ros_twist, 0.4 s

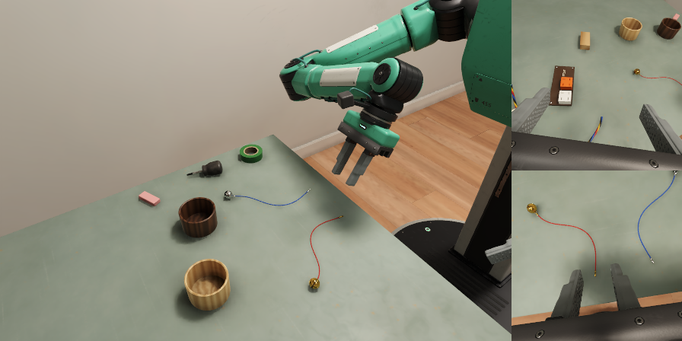R 523 -131 112, 50 -3 -86, -8 -100 -1, 34. L 607 231 202, 63 -50 -59, -63 -77 -1, 110. Camera 995 279 618, -41 -66 -63, -83 56 -5

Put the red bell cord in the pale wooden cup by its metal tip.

right_twist: {linear: {x: 0.024, y: 0.034, z: -0.110}, angular: {x: -0.01, y: 0.12, z: -0.34}}
right_gripper: {position: 0.034}
left_twist: {linear: {x: 0.000, y: 0.001, z: 0.000}, angular: {x: 0.00, y: 0.00, z: 0.00}}
left_gripper: {position: 0.110}
